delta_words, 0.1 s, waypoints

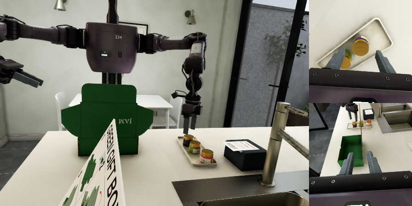R -392 108 660, 89 42 18, 20 0 -98, 30. L 179 304 838, 0 100 0, 55 0 83, 70. Base. Camera 388, 1 22 97, 100 -7 0

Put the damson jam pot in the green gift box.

R near 1 tipaway 0 L right 1 down 45 near 1 tipaway 0 B500500500
